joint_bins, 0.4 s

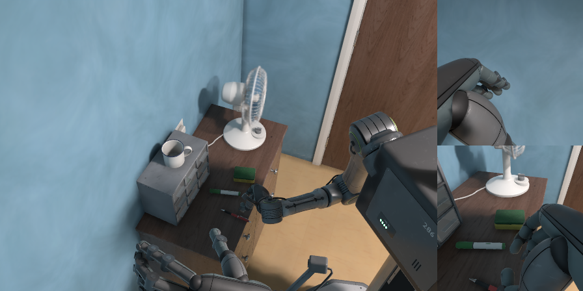R joints -15 10 117 -38 -103 135, 340 -519 114, 42 -37 -83, -69 -73 -3, 14, tips 20 33 128, 21 77 130, 7 52 88, -12 48 79, -25 46 71. L joints 77 18 101 43 -72 73, 704 -9 950, 22 -95 -22, -89 -10 -44, 114, tips 18 13 147, 25 -124 148, 5 -124 149, -15 -125 145, -33 -123 122. Torso joints 926. Camera 761 307 1571, -23 -60 -77, -93 38 -1

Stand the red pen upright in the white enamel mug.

131 111 97 113 140 149 25 128 130 129 127 130 129 128 128 128 128 128 128 128 128 128 128 128 128 128 128 128 255 128 128 128 128 128 128 128 128 128 128 128 128 128 128 128 128
